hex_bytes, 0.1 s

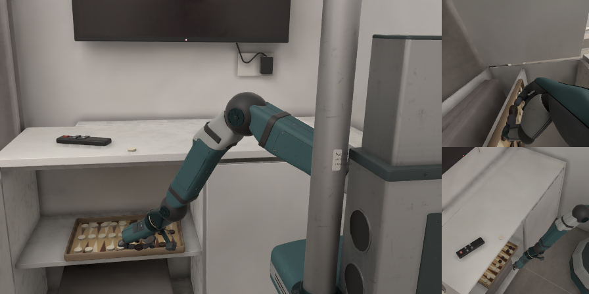R -240 641 1189, -4 80 60, -100 0 -7, 13, tips 17 26 107, 18 63 108, 6 44 68. Camera 1091, 0 26 96, 100 -1 0

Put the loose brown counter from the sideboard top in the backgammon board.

7D280484080580280AE56800800800800800800800800800
